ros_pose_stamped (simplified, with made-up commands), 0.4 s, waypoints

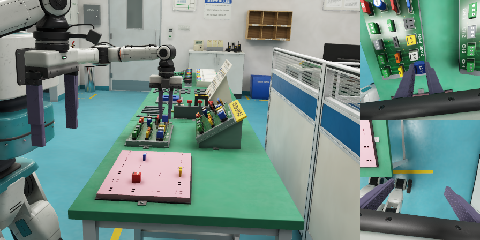R 360 -301 1061, 0 0 -100, 0 -100 0, 128. L 408 500 917, 0 -1 -100, 99 16 0, 25. Base. Camera 753 -1013 1280, -18 96 -24, 98 19 3
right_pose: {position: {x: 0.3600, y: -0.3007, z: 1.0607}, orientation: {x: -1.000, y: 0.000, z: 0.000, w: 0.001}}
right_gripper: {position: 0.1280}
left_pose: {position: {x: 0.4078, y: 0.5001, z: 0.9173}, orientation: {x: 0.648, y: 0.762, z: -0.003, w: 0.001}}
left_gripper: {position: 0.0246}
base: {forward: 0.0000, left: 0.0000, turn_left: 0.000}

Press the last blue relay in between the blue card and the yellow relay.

right_pose: {position: {x: 0.3600, y: -0.3007, z: 1.0608}, orientation: {x: -1.000, y: 0.000, z: 0.000, w: 0.000}}
left_pose: {position: {x: 0.3781, y: 0.5941, z: 0.9065}, orientation: {x: 0.648, y: 0.762, z: 0.000, w: 0.000}}
left_gripper: {position: 0.0000}
